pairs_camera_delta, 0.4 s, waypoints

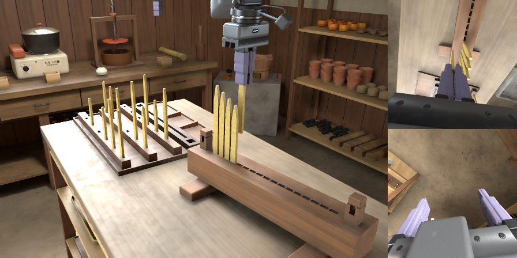R -192 -631 1976, 1 92 39, 9 -39 92, 94. L 112 -114 821, 0 92 39, -78 25 -58, 6. Base. Camera 1376, -1 -92 -39

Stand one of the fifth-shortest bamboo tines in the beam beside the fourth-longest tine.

R: position x=+0 y=+0 z=+0 | L: position x=+1 y=+51 z=-34 rotation rx=-0.2 ry=-0.7 rz=-0.7 grip=-6 | base forward=+0 left=+0 turn_left=+0.0
